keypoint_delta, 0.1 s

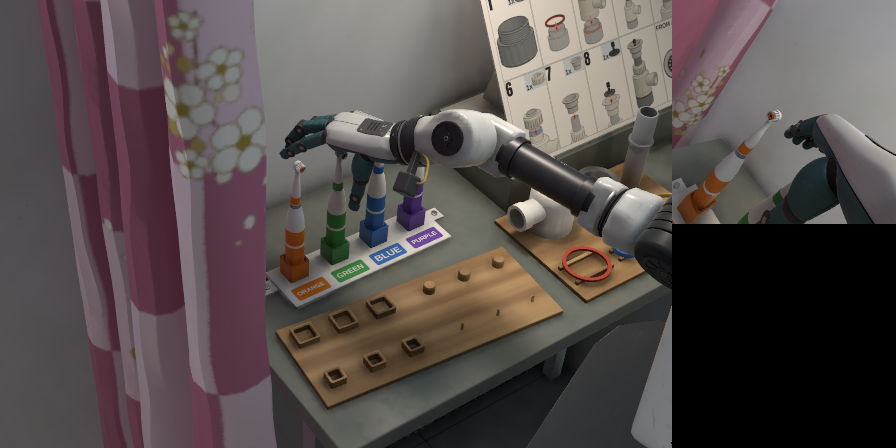R 16 972 1204, -42 88 21, -79 -47 38, 96, tips 15 -12 123, 21 106 124, 4 106 125, -12 107 122, -28 103 103. Base. Camera 1930, 2 66 75, 100 -4 0

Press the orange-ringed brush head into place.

R486500491t500500500r500499500l500501499 B500500500
